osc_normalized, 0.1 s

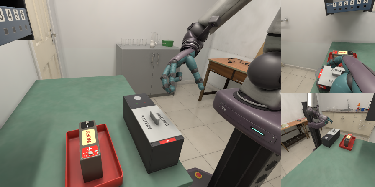R 321 -53 237, 3 68 -74, 100 -3 1, 94, tips 15 -8 124, 24 101 125, 6 101 126, -10 40 65, -21 39 59. Base. Camera 591 269 410, -32 -83 -46, -94 33 6

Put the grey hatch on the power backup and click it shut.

[0.000, 0.000, 0.000, 0.000, 0.000, 0.000, -0.96, 0.000, 0.000, 0.000, 0.000, 0.000, 0.000, 0.000, 0.000, 0.000, 0.000, 0.000, 0.000, 0.000, 0.000, 0.000, 0.000, 0.000, 0.000]
